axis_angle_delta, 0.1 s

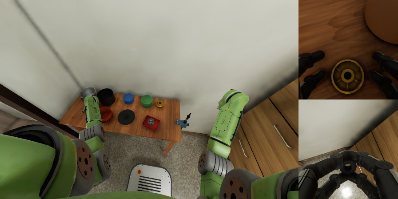R 558 -443 1030, 43 -42 -80, -33 -90 29, 0, tips 19 -3 145, 18 4 146, -18 3 145, -18 -4 146. L 519 618 826, 21 55 -81, 93 -36 0, 73, tips 18 45 146, 18 -45 146, -18 -45 147, -18 44 147. Base. Head 9 52. Camera 108 12 1593, 61 9 -78, 15 -99 0

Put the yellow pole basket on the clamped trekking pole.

right position: 0.0 0.0 0.0; rotation: 0.99 0.03 -0.16 0.1; gripper: 0.0; thumb: -0.1 0.5 -0.2; index: 0.0 -0.7 -0.4; middle: 0.0 -0.6 -0.3; ring: 0.0 0.6 -0.3
left position: 0.0 -0.1 -0.3; rotation: 0.37 -0.54 -0.76 0.2; gripper: 7.4; thumb: 0.0 0.0 0.0; index: 0.0 0.0 0.0; middle: 0.0 0.0 0.0; ring: 0.0 0.0 0.0
base: 0.0 0.0 0.0
head: -0.1 0.0
